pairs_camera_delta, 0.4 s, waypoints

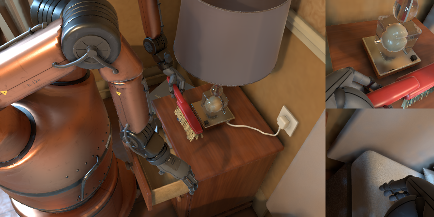R 42 196 897, -1 63 77, 92 31 -25, 81, tips 13 -10 103, 18 89 104, 3 90 105, -11 90 102. L 51 -48 1237, -9 100 -3, -84 -10 -53, 1, tips 12 -29 103, 17 -48 105, 3 -37 102, -10 -40 102. Camera 1550, 0 -63 -77

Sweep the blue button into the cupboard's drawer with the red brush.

R: position x=+0 y=+0 z=+0 | L: position x=+19 y=-5 z=+6 grip=-1 thumb thumb_x=+2 thumb_y=-12 thumb_z=-4 index index_x=+0 index_y=+12 index_z=-5 middle middle_x=+1 middle_y=+0 middle_z=+0 ring ring_x=+0 ring_y=+0 ring_z=+0
